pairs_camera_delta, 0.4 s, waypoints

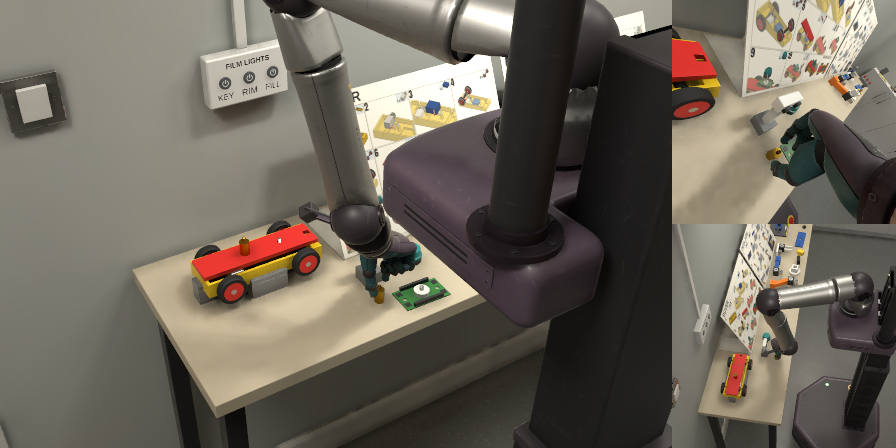R 76 100 1324, 1 82 57, 49 -50 71, 18, tips 15 24 124, 15 70 125, 6 44 74, -9 40 66, -21 39 60. Base. Camera 884, -1 -82 -57

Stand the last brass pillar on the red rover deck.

position x=+0 y=+15 z=+11 rotation rx=+0.1 ry=+0.0 rz=+0.0 grip=+1 thumb thumb_x=+1 thumb_y=-1 thumb_z=+0 index index_x=+0 index_y=+0 index_z=+0 middle middle_x=+0 middle_y=+0 middle_z=+0 little little_x=+1 little_y=+0 little_z=+0 | base forward=+0 left=+0 turn_left=+0.0
